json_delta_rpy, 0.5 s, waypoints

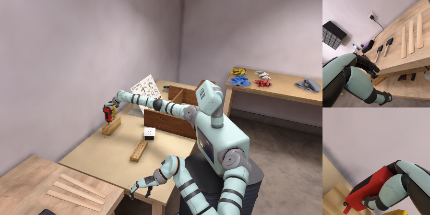R 588 -713 901, 13 -8 -99, 84 -53 15, 37, tips 13 13 105, 18 63 105, 3 63 105. L 536 219 1013, 26 0 -97, -97 0 -26, 48, tips 12 -9 105, 17 -70 106, 4 -69 105. Base. Camera 671 864 1787, -27 -84 -47, -96 29 4

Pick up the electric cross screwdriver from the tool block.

{"right": {"position": {"x": 0.9, "y": -0.7, "z": 18.4}, "rotation": {"roll": -0.2, "pitch": -0.2, "yaw": 0.0}, "grip": 0.27, "thumb": {"thumb_x": 2.7, "thumb_y": 29.5, "thumb_z": -8.3}, "index": {"index_x": -0.5, "index_y": -9.1, "index_z": -1.8}, "middle": {"middle_x": 0.3, "middle_y": -12.0, "middle_z": -3.4}}, "left": {"position": {"x": 0.5, "y": -0.5, "z": -0.1}, "rotation": {"roll": -0.1, "pitch": 0.0, "yaw": 0.0}, "thumb": {"thumb_x": 0.0, "thumb_y": 0.1, "thumb_z": 0.0}, "index": {"index_x": -0.3, "index_y": -0.1, "index_z": 0.0}, "middle": {"middle_x": 0.0, "middle_y": 0.1, "middle_z": 0.0}}}
